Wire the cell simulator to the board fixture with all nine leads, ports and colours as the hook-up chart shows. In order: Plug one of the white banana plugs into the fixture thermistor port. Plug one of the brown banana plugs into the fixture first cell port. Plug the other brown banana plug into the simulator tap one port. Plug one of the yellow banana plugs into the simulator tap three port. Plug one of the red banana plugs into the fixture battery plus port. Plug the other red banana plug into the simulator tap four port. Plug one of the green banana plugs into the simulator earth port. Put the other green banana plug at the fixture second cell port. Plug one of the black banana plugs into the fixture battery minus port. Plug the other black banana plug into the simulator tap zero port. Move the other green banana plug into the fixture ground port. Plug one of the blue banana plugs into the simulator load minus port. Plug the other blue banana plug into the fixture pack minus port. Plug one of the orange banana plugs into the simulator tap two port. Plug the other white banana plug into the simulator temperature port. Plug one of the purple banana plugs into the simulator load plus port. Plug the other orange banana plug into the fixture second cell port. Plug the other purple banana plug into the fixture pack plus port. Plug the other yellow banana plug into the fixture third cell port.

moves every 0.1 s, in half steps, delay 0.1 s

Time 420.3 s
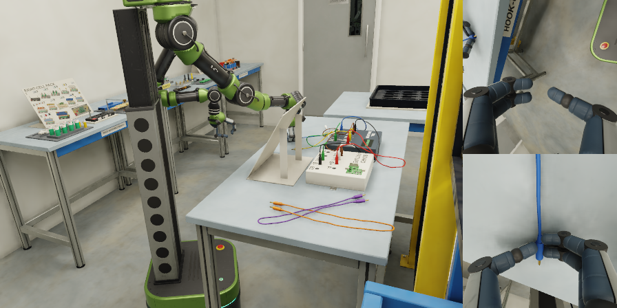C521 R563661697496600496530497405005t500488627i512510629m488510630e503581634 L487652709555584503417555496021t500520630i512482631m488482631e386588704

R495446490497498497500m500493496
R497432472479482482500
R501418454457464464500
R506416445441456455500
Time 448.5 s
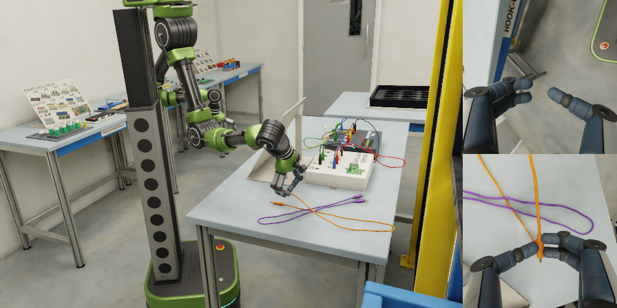C521 R540643521501600495422497438003t500490627i512510630m488511630e468604575 L487651708555584503417555496021t500520630i512482631m488482631e386588704

R578412499477486475500
R578412499475488475500
R578412499475488473500
R579412497475490473500
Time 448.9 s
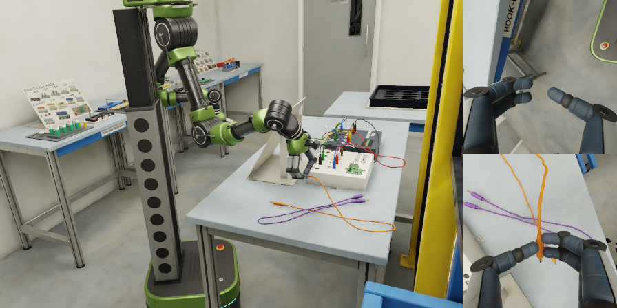C521 R554628520516597481427499432003t500490627i512510630m488511630e472602574 L487651708555584503417555496021t500520630i512482631m488482631e386588704

R577412497475490473500
R577410497475492473500
R577412497475492473500
R577412497475492473500
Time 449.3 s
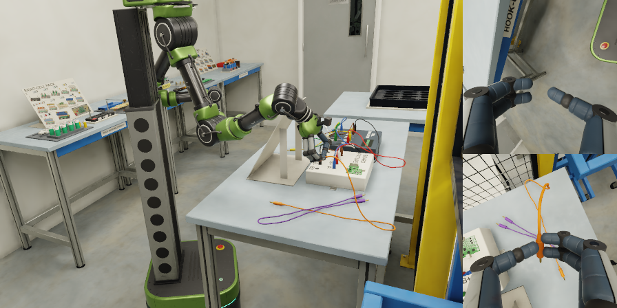C521 R568613519532589469431500428003t500490627i512510630m488511630e477601573 L487651708555584503417555496021t500520630i512482631m488482631e386588704

R575416498477492475500
R570420498479494476500
R554434502483496482500
R537452502488498485500
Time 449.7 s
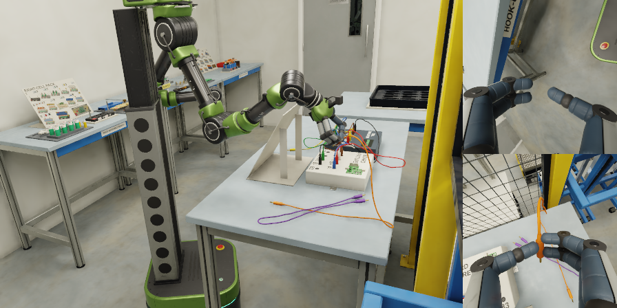C521 R582598518546579459434500425003t500490627i512510630m488511630e483598571 L487651708555584503417555496021t500520630i512482631m488482631e386588704

R518474502t500506498i500492495
hold
hold
R497496501
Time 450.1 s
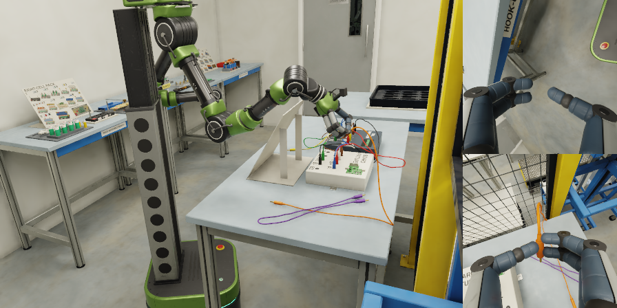C521 R586594518550575457434500425003t500490627i512510631m488511630e485597571 L488651708555584503417555496021t500520630i512482631m488482631e386588704

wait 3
R497498503
R495498503
hold
hold
